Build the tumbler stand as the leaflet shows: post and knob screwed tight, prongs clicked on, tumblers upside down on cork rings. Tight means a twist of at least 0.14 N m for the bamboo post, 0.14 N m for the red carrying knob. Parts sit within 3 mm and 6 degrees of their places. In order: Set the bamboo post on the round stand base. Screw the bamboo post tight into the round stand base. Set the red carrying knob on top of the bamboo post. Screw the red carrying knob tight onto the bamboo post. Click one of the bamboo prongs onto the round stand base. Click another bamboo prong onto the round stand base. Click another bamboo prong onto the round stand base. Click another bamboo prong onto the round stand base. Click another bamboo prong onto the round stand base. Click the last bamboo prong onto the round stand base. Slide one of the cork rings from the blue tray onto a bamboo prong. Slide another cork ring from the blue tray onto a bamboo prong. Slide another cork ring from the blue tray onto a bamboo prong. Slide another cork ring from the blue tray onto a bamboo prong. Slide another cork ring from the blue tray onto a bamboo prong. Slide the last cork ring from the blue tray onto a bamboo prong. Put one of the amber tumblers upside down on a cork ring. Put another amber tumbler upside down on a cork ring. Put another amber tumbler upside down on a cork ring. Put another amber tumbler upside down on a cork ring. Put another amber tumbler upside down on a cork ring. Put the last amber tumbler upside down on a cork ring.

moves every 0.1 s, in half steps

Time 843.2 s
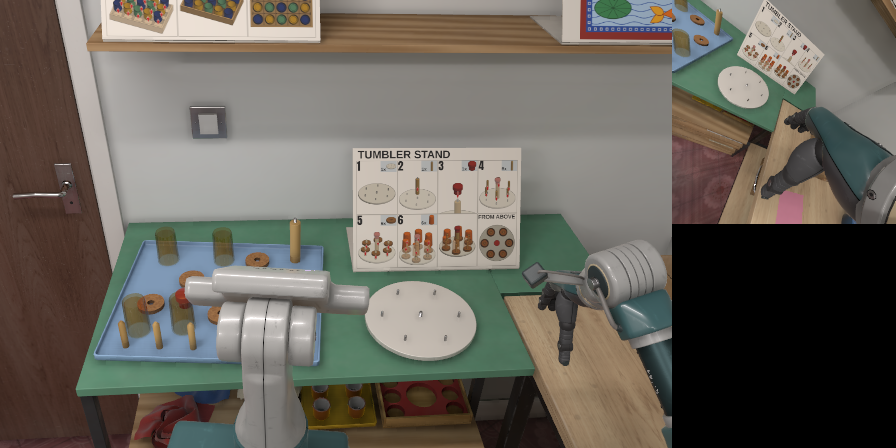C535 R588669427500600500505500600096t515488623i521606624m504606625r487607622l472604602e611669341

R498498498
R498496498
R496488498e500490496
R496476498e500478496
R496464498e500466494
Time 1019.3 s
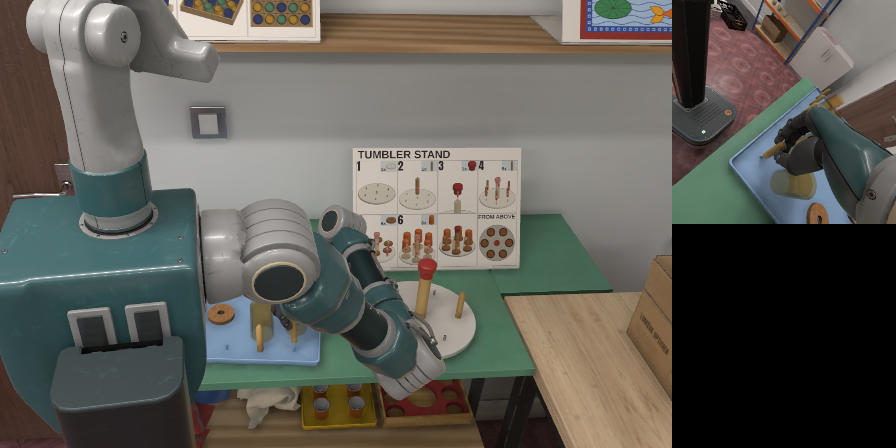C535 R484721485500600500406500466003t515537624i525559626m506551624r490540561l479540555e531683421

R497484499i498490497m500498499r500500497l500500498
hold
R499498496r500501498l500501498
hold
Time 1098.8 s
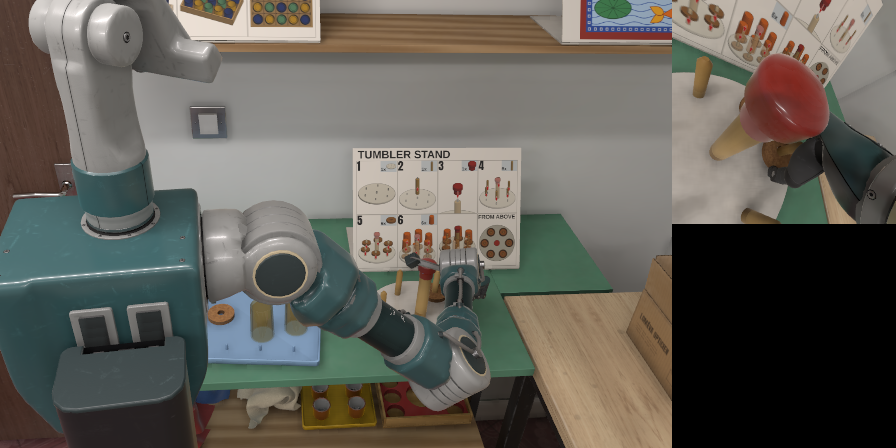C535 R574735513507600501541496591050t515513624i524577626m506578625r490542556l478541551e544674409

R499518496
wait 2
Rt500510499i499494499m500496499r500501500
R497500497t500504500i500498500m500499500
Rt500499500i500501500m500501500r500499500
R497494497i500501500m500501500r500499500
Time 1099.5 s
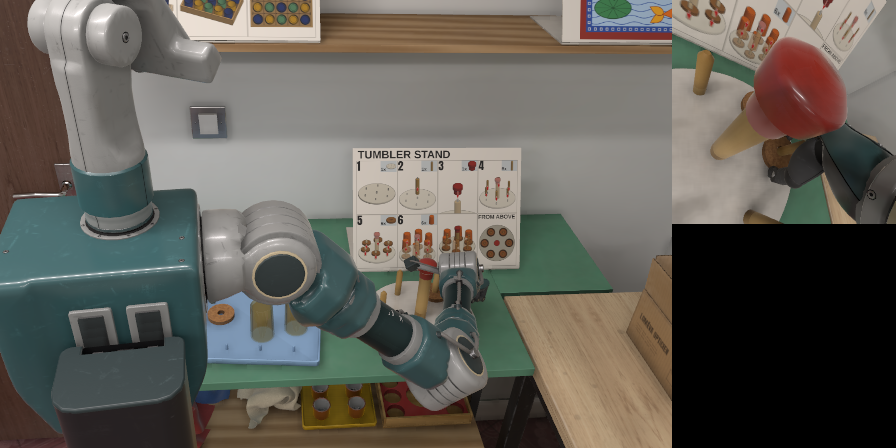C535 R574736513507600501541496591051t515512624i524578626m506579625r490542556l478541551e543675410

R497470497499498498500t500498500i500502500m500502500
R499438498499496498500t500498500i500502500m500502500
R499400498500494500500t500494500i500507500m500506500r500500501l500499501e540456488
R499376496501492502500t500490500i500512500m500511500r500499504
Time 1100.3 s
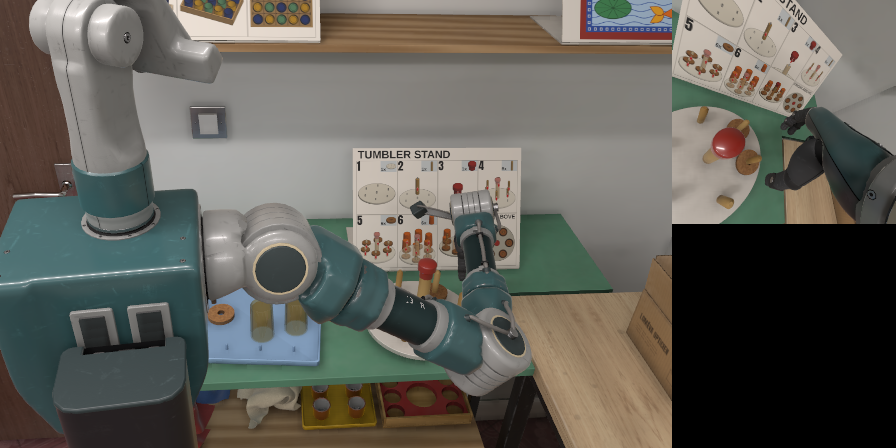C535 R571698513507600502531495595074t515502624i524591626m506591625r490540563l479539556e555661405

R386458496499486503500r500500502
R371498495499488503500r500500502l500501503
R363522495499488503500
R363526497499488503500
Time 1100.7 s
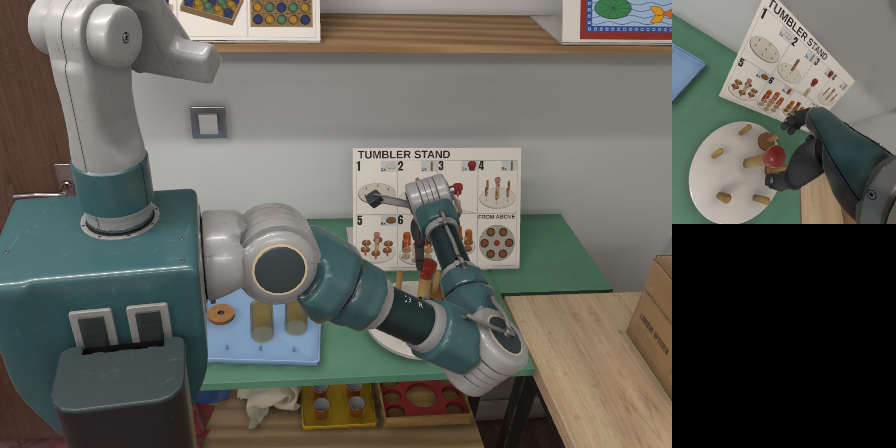C535 R545695512506600502522496597075t515502624i524591626m506591625r490540566l478539559e553663407

R363528495499490503500
R363528495499490504500
R363530495499488504500
R365528495499488503500
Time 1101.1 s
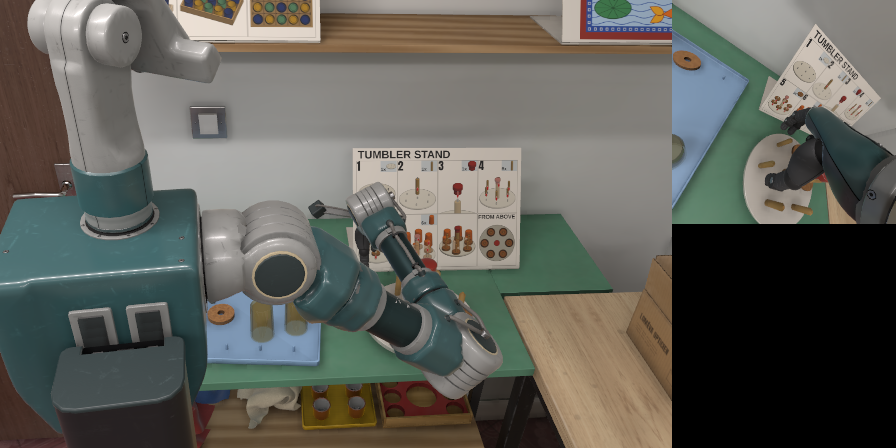C535 R517701512504600502515498599075t515502624i524591626m506591625r490540566l478540560e547671412

R365528495499490503500
R363528495499490504500
R363528495499488504500
R365528495499488503500
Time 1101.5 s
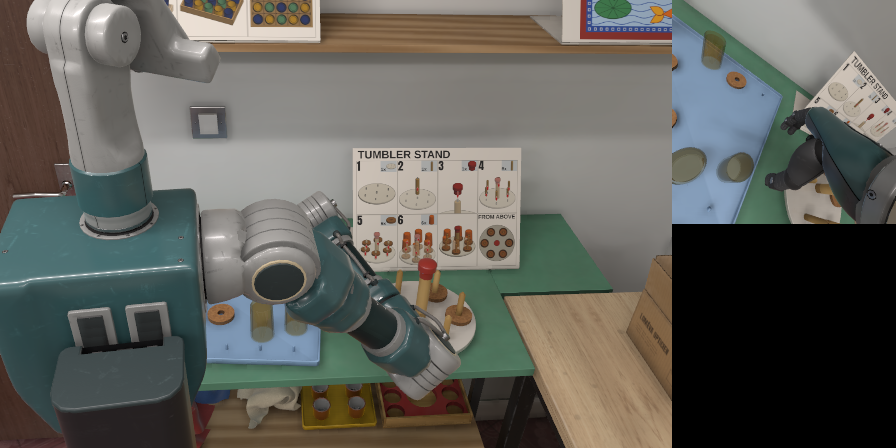C535 R489707511502600501507499600075t515502624i524591626m506591625r490540566l478540560e534681420

R365528495499490503500
R363530495499490503500e422534536
R365532495498488501500
R369538495500488500500
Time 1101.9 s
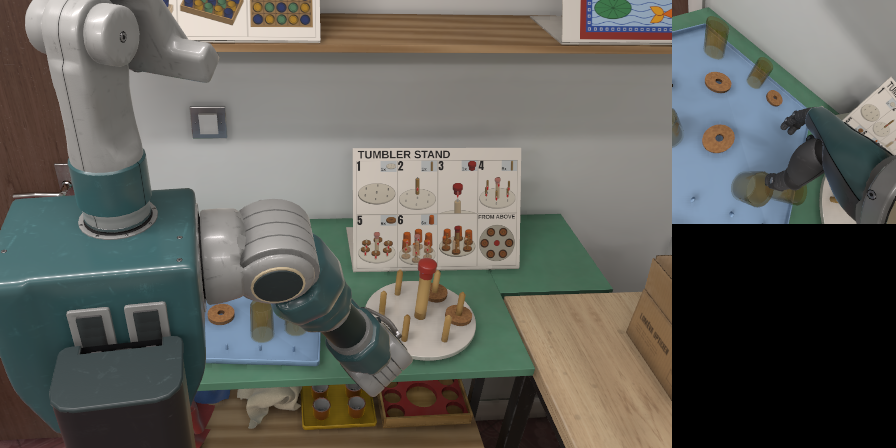C535 R461714511501600500499500600075t515502624i524591626m506591625r490540566l478540560e517688428

R384558494501488502500
R407578495503488501500
R446582496500490500500
R478570497500494500500
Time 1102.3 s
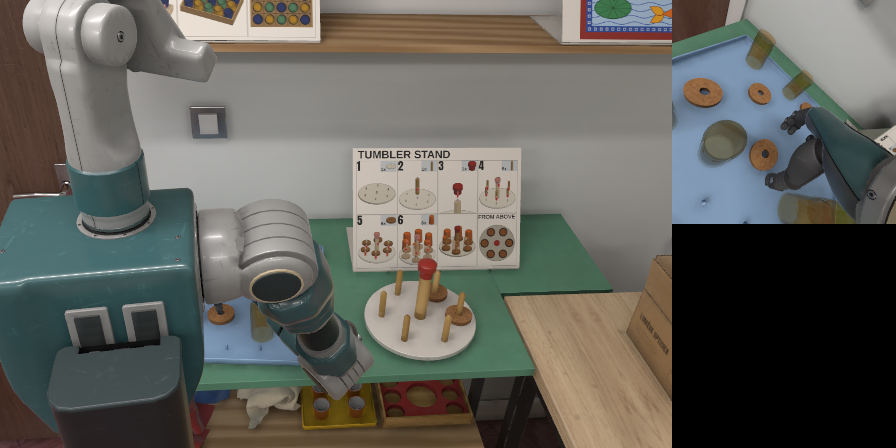C535 R442728510501600500491501600075t515502624i524591626m506591625r490540566l478540560e504693429

R497542497
R499516496
hold
R499500498
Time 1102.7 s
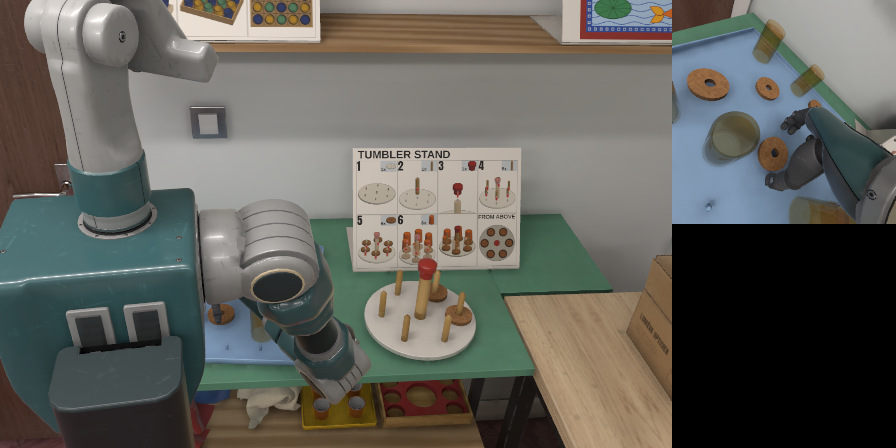C535 R441734510501600500490500600075t515502624i524591626m506591625r490540566l478540560e503693427

hold
hold
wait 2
R499514496
R501528496
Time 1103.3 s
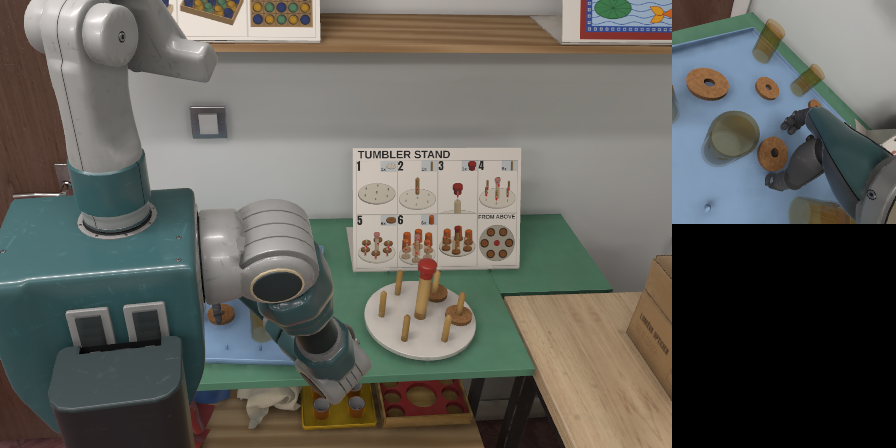C535 R441735510500600500490500600075t515502624i524591626m506591625r490540566l478540560e503694427

R501530496
R501518497
R499508498
R499502498
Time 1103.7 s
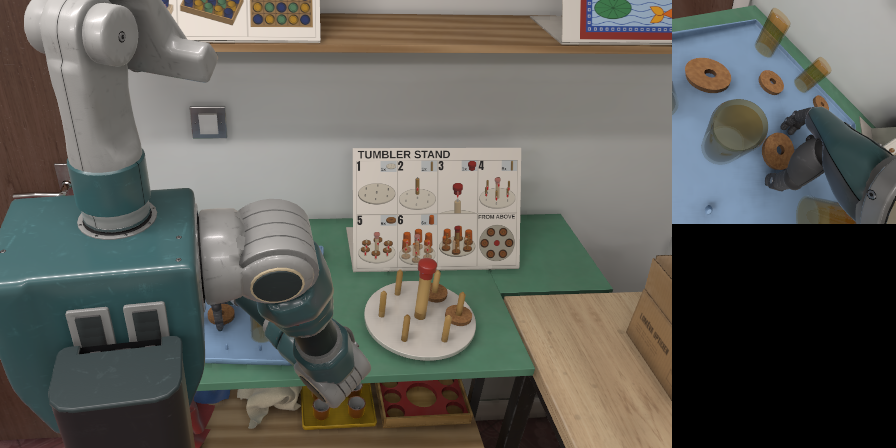C535 R442739510500600500490500600074t515502624i524591626m506591625r490540566l478540560e503694426

hold
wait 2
R499502498t500506500i500496500m500495500
R499504498
R499504498500500500500i500496500m500495500
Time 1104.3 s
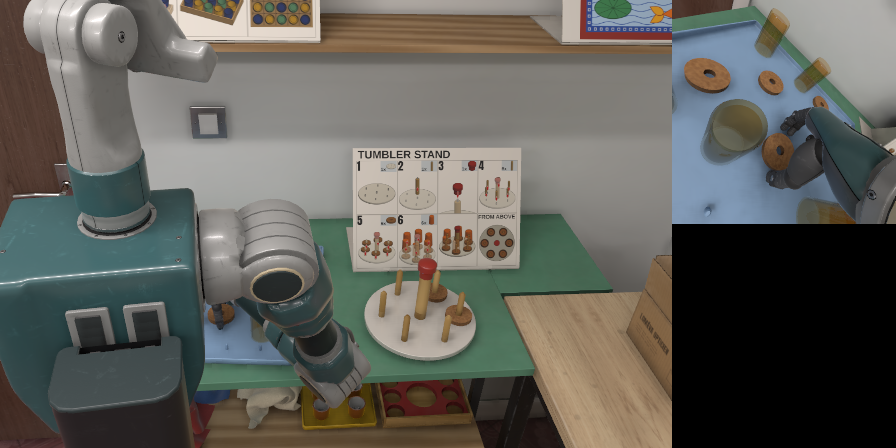C535 R442739511500600500490500600067t515507624i524590625m506588625r490540566l478540560e503694426

Rt500505500i500495500m500495500
Rt500505500m500495500
Ri500495500m500495500
Rt500504500i500495500m500495500
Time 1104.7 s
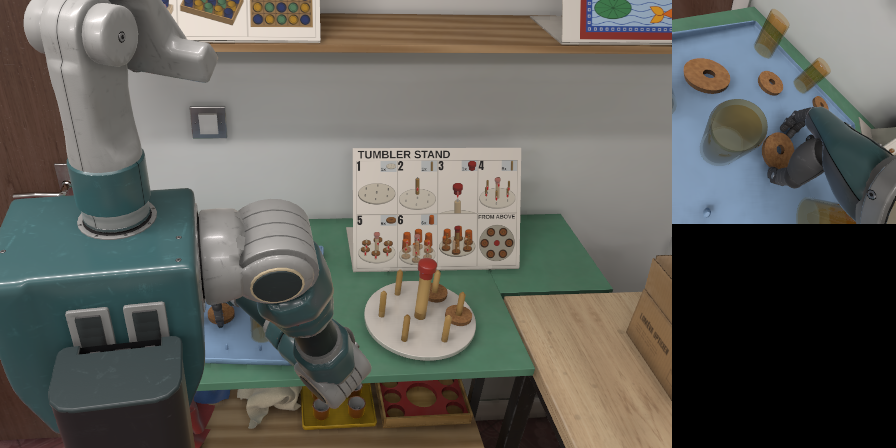C535 R442739511500600501490499600058t515511624i524587625m506582625r490540566l478540560e503694426

Rt500504500i500495500m500495500
Rt500504500i500495500m500495500
R498502494t500499500i500495500m500501500
R498496494i500494500m500501500
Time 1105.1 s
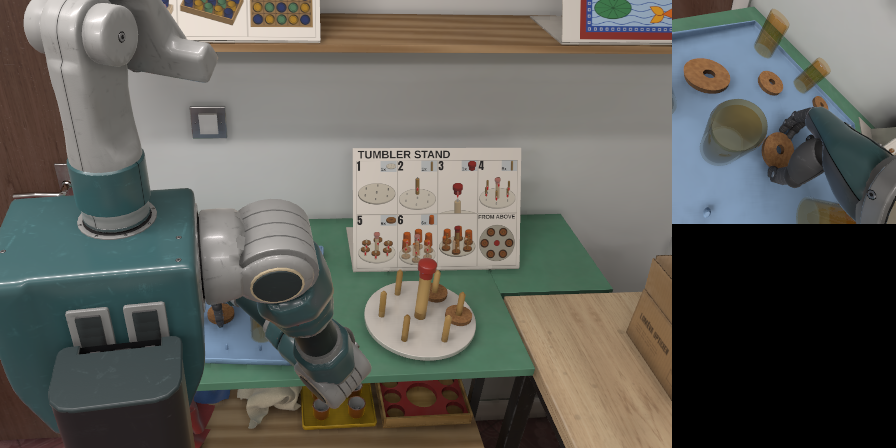C535 R442739510500600501490499600055t515512624i524583625m506581625r490540566l478540560e503694426

R499486496i500495500
R499470498i500495500
R497460499i500495500e509492514
R497464499i500495500
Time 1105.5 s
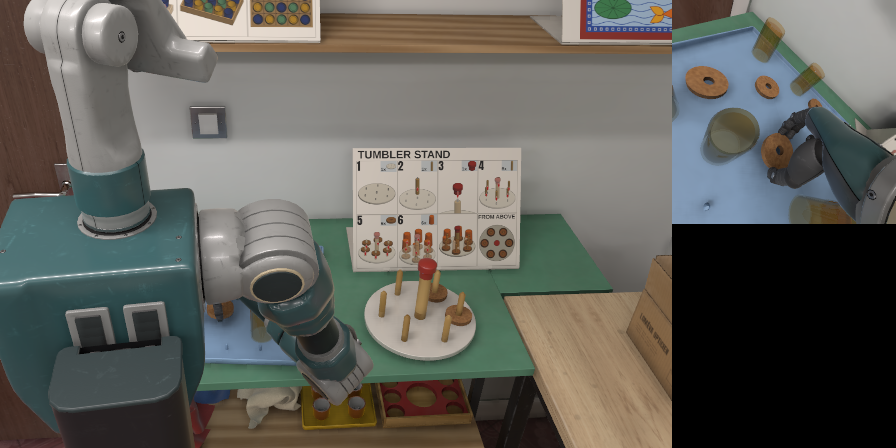C535 R442733510500600500490500600054t515510624i524578625m506581625r490540566l478540560e504693427

R497472499t500506500i499499500m500498500
R499484496t501512499i499498499m500496499r500500498l500500498
R499492496t501516499i499496500m500494499r500500497l501500497
Rt501513499i499493499
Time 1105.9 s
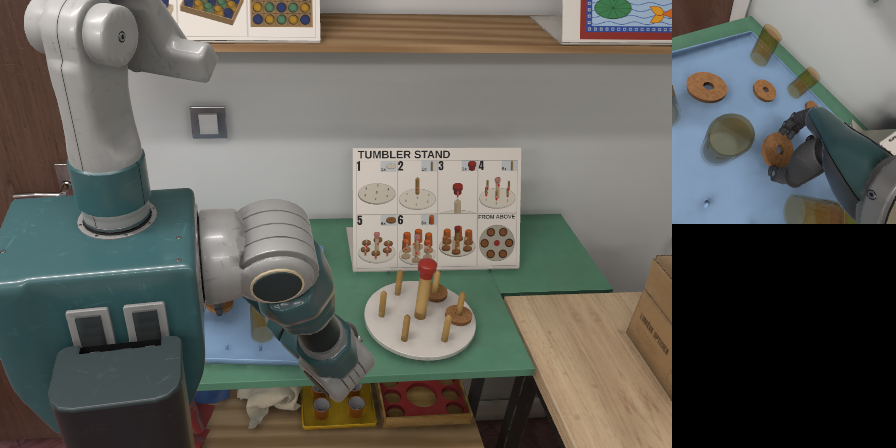C535 R442731510500600500490500600050t515514624i524579625m506580625r490540564l479540557e504693428

Rt501513499i499491499m500493499r500500497l501501498
Rr500500497l500500498
Rl500500498
R499500498r500500497l500500498
hold
Rr500501497l500501498
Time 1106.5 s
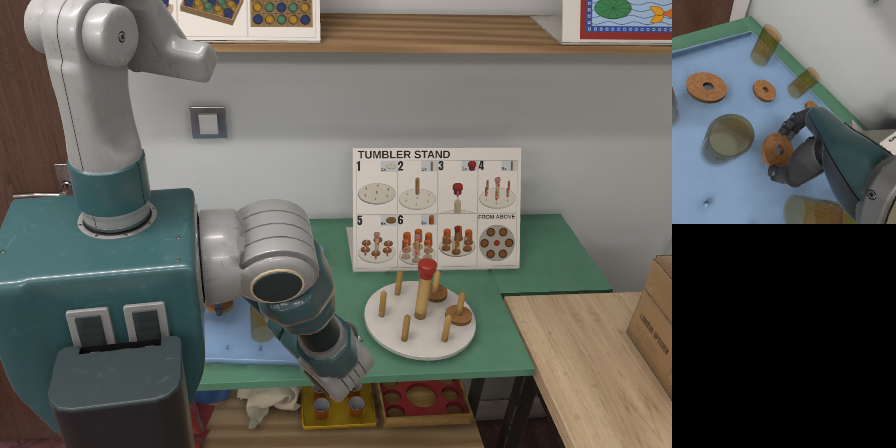C535 R442731510500600500490500600050t515514625i524578625m506579625r491540559l479540554e504693428

R499500498
hold
Rt500513498r499501498l500501498
R499482498
R499452498
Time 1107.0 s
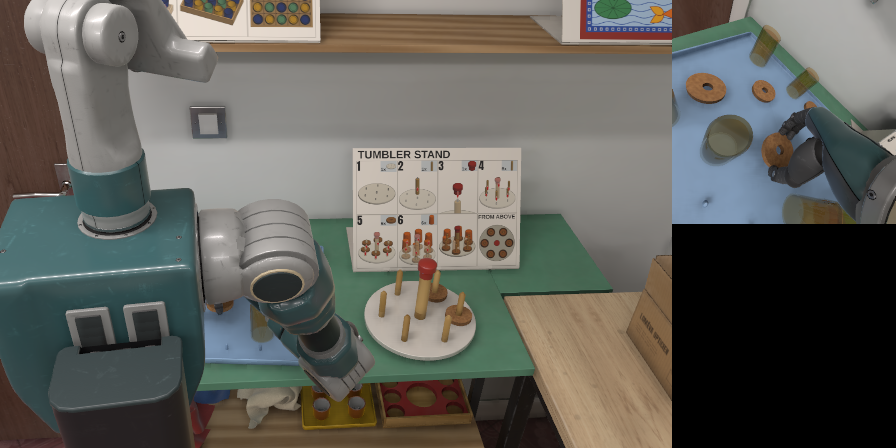C535 R442728510500600500490500600050t515513624i524578625m506579625r490541556l478542551e505693428

R514428493500504500500i500492499r500502499
R543422483500512500500
R577436471500520500500
R604464463499528498500
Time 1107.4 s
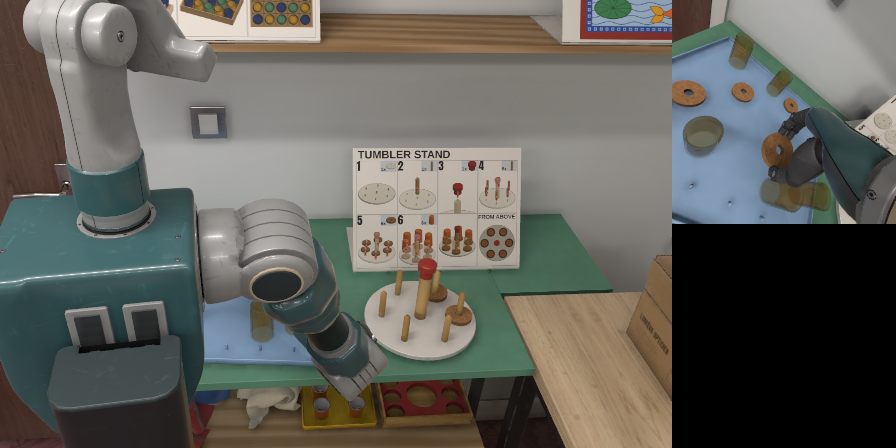C535 R453715507500600500500500600050t514513624i524578625m506579625r490543556l478542551e510691427

R619484458499532498500
R623492457499534498500
R621492457500534500500e571478437
R621492457500534500500
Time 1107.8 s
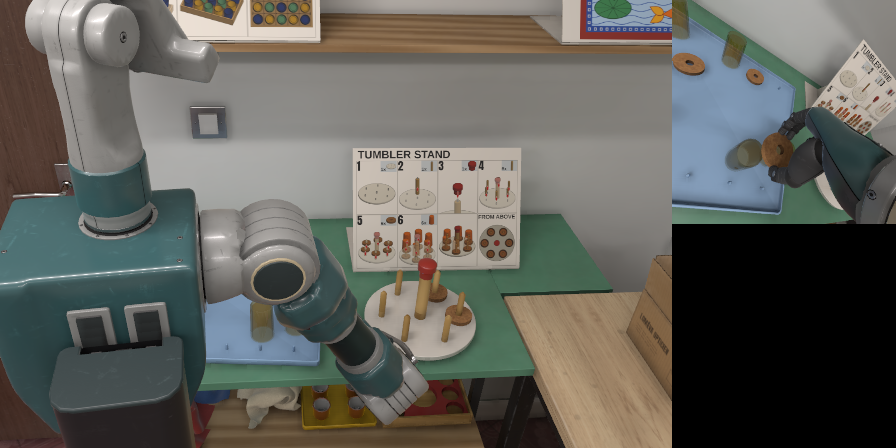C535 R479713498500600500524500597050t514513624i524578625m506579625r490543556l478542551e524689415

R621492457499534498500
R621492457499534498500
R621490459499532498500
R621490459499532498500t502514498
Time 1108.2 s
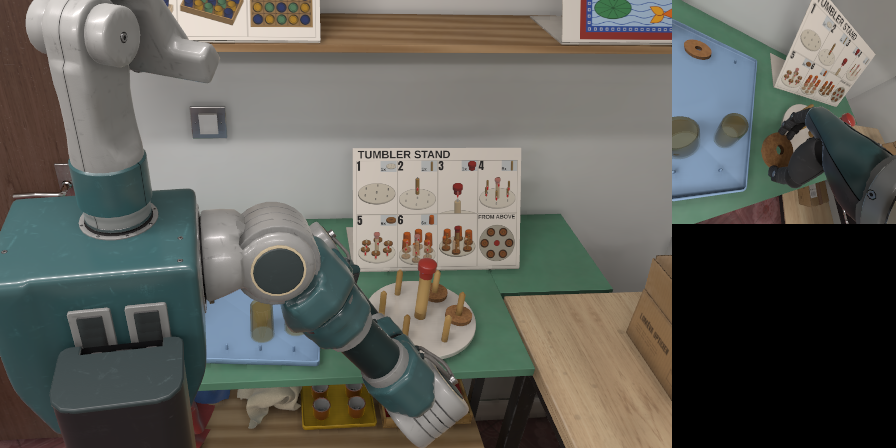C535 R505711490500600500546500589050t514513624i524578625m506579625r490543556l478542551e536682400

R622490461499532498500
R623490465499530498500
R624490473499530498500e527468450
R626492483499534498500e520474467
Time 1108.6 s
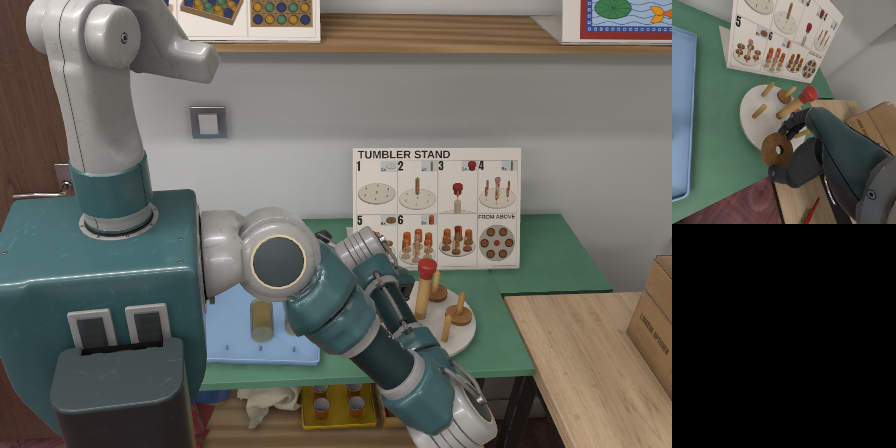C535 R531709484500600500564500577050t515514624i524578625m506579625r490543556l478542551e542676388

R625492500499538498500
R624492520499540498500
R615498538499540498500
R606508548501536497500e511498560
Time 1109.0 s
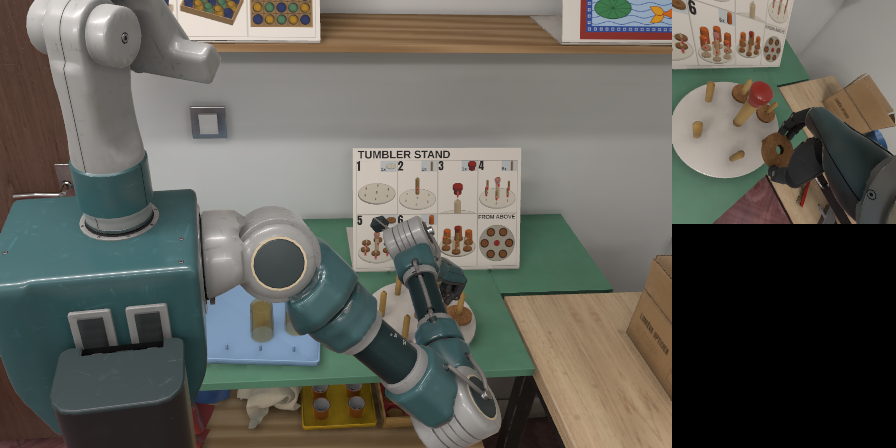C535 R556709488499600499583501556050t515514624i524578625m506579625r490543556l478542551e544675391

R579526542501526497500e507498550
R540544522
R510544505
R497526497
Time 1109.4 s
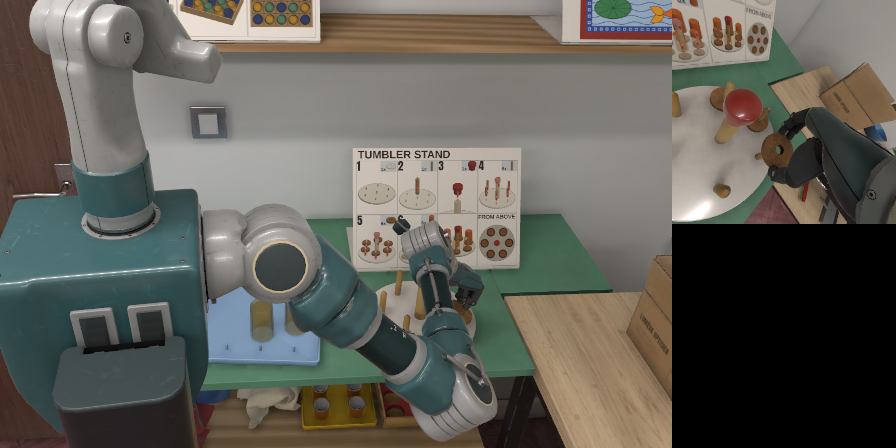C535 R565717493499600500587501549050t515514624i524578625m506579625r490543556l478542551e544675397

hold
R497500499499500498500
hold
hold
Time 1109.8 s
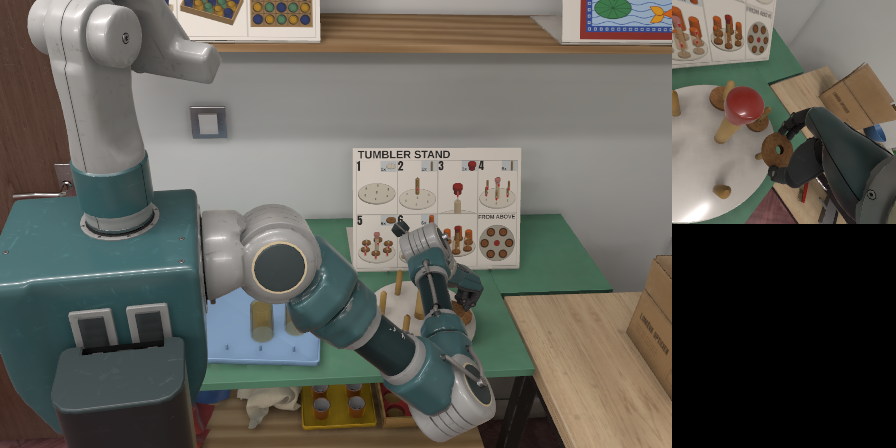C535 R565717493500600499587500549050t515514624i524578625m506579625r490543556l478542551e543676397

hold
R497514497
R497530497
R499544496
R500548500
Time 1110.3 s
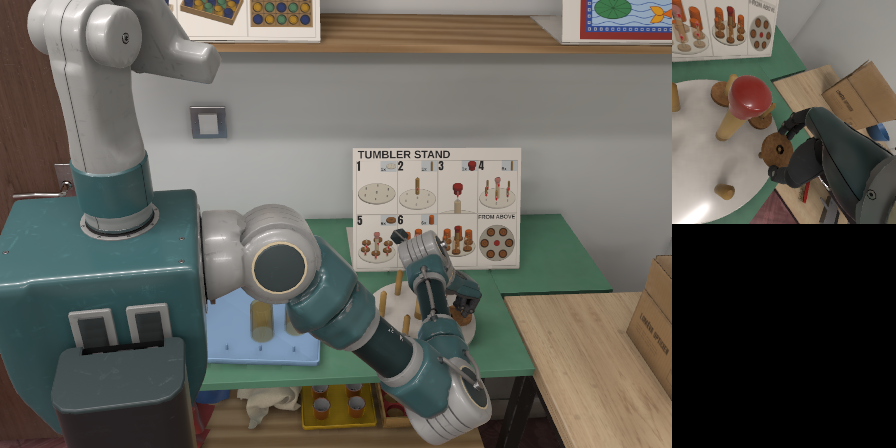C535 R564722493500600499587500549050t515514624i524578625m506579625r490543556l478542551e542677397

R497558499
R497562499
R497552497
R497538497
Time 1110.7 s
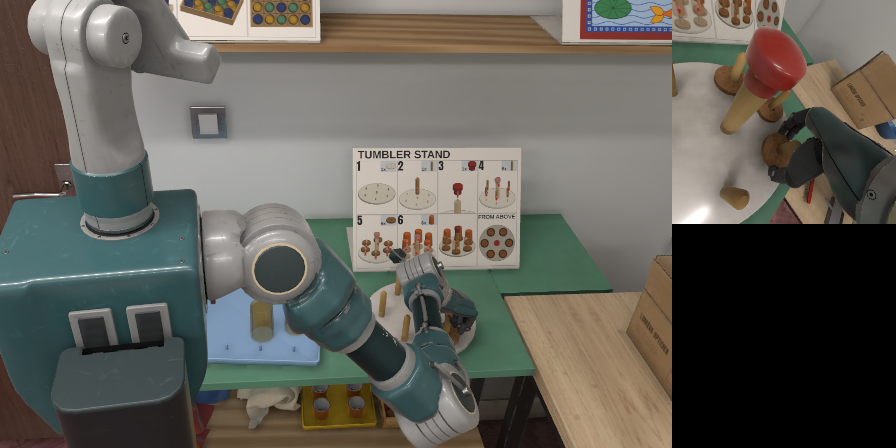C535 R564734493500600499587500549050t515514624i524578625m506579625r490543556l478542551e538681397

R499518498
hold
hold
Rt501511499i499495499m500497499
R497500499t500504500i500498500m500499500
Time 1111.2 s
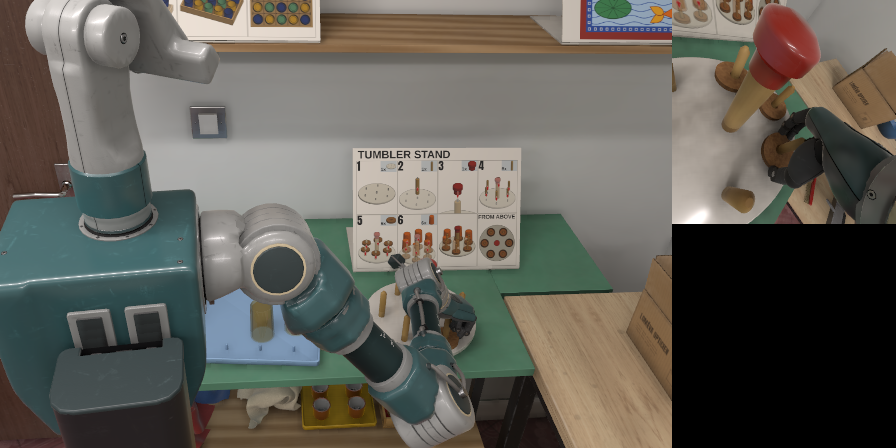C535 R564736493501600500587500549051t515512624i524578625m506579625r490543556l478542551e537681397

Rt500499500i500501500m500501500
R497496499t500499500i500502500m500501500
R497472497t500498500i500502500m500502500e515486499
R499442498500498500500t500498500i500503500m500503500
R499404498t500495500i500506500m500506500r500499501l500499501
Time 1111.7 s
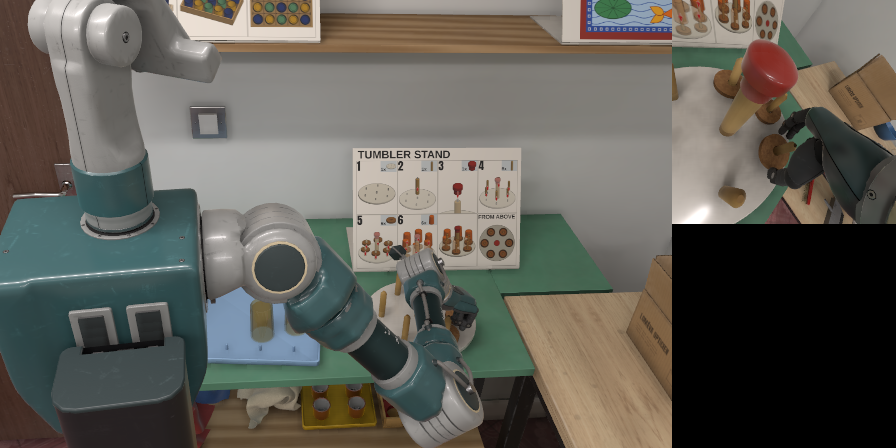C535 R565729493500600500587500549056t515510624i525581625m506581625r490543556l478542551e540679396

R497382497500496500500t500491500i500511500m500510500r500499502
R496368499500494500500t500493500i499509500r500498506l501498505
R490368497498494501500r500499504l500499503e538460512
R463380496498492501500r500497505l500499503e531466517
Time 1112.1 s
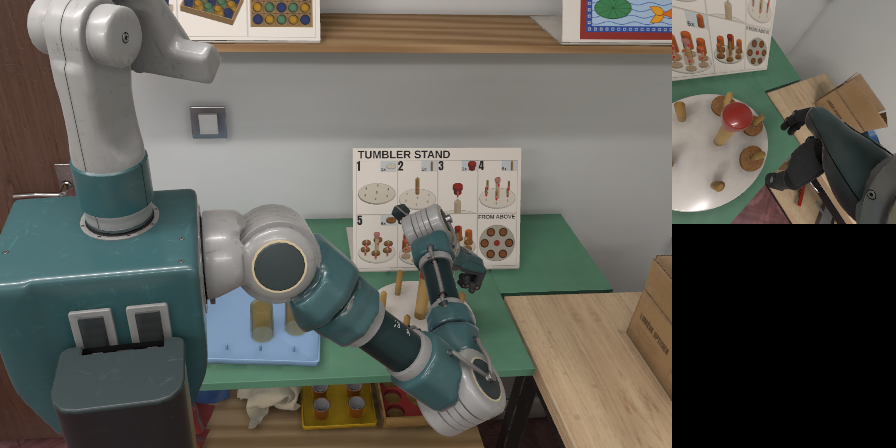C535 R563703493501600500585500552073t515502624i524591625m506590625r490541561l478540555e546673397

R429404497500492500500r500498504l501498503e518478521
R397454498500492500500e500500523
R378498503498492501500e485516529
R373528517498492501500r500501501l500500501e474526545
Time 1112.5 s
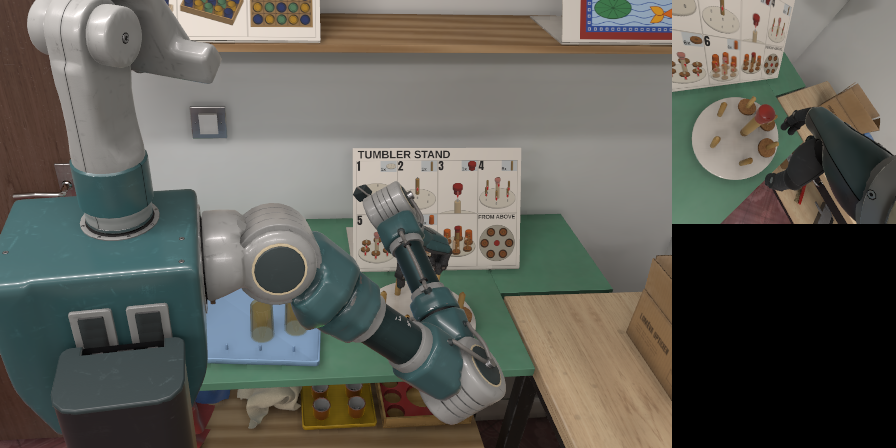C535 R542696493501600500582500558074t515502624i524591625m506591625r490539564l479538558e547672402

R377536537500494500500r500501501e464530561
R384542556501494502500r500501501l500501501e454534575
R390542566501494502500r500501501
R394540573501494502500l500501501
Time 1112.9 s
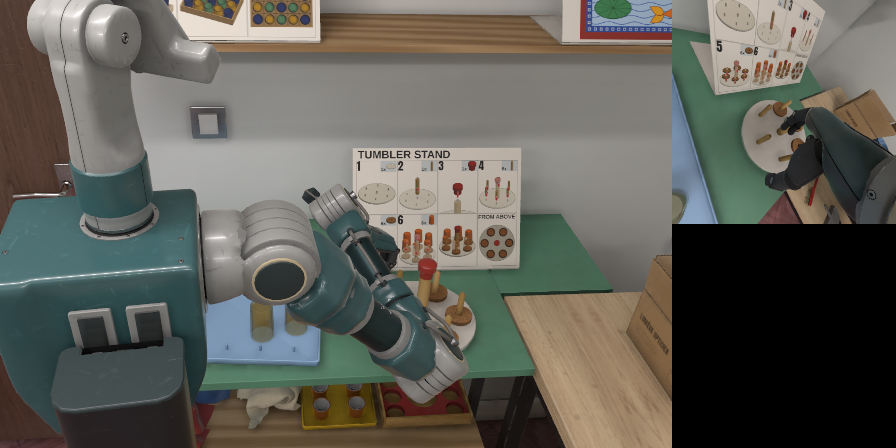C535 R519704505500600499579500561074t515502624i524591625m506591625r490540565l479539559e538678417

R398538576500494500500
R401538580500494500500
R403540581
R403540581503494501500
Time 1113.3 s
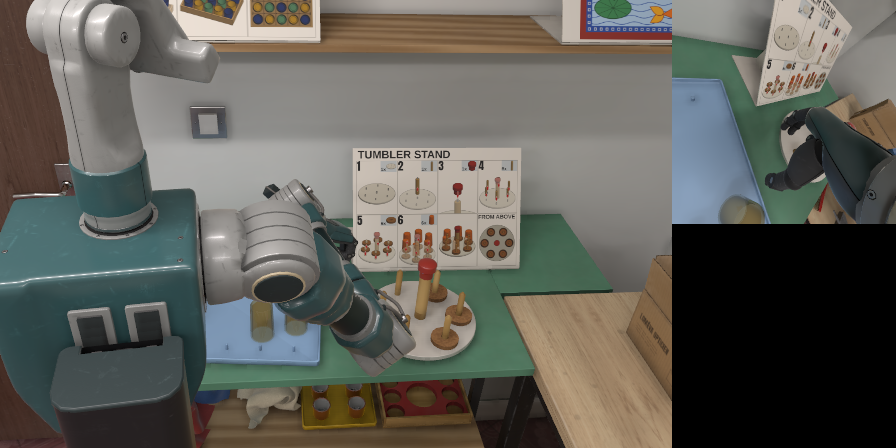C535 R498713522500600499577501563074t515502624i524591625m506591625r490540566l479539559e521684434

R403540581503494501500
R403538581503494501500
R403540581502494499500e412482569
R403540581502494499500
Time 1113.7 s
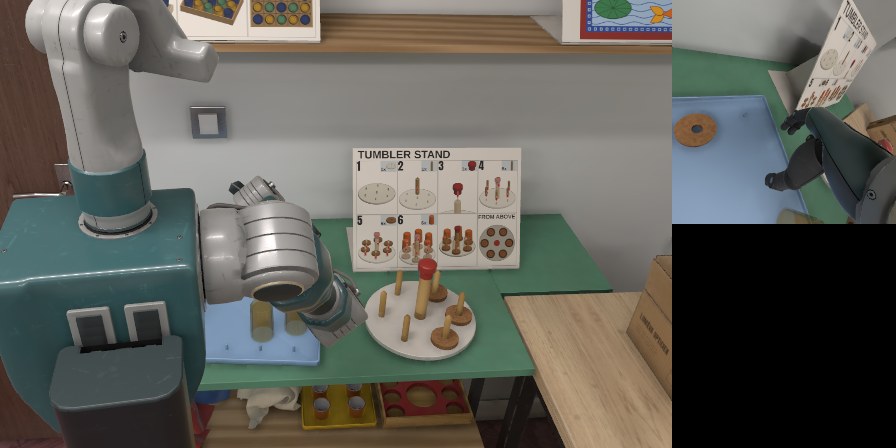C535 R478721540501600499574500567074t515502624i524591625m506591625r490540566l479539559e502683448

R407540579503494501500
R411538574
R420536567503498501500
R434536553502496499500
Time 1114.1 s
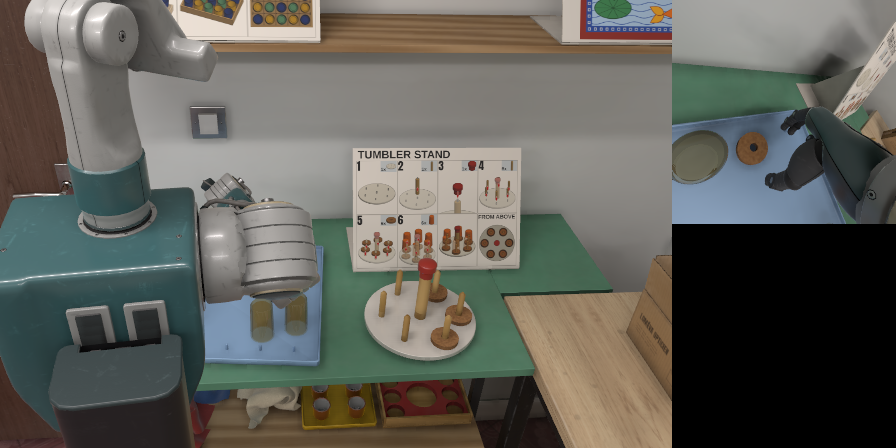C535 R460728556501600499572500569074t515502624i524591625m506591625r490540566l479539559e481674461

R455540535
R476532517501498502500
R492516503
hold
